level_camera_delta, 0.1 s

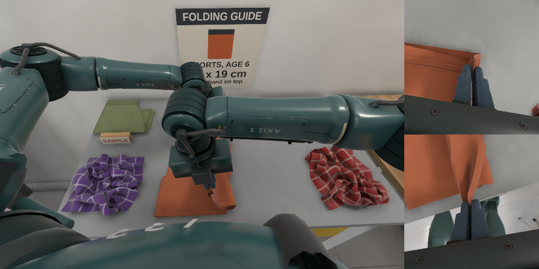R 16 396 212, 19 98 1, 98 -19 2, 3. L 41 443 490, 32 88 35, 94 -33 -2, 4. Base. Head 22 48. Camera 1318, 0 74 67, 100 0 0

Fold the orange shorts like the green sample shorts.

R503500500500500500501 L505500500500501500499 B499500502
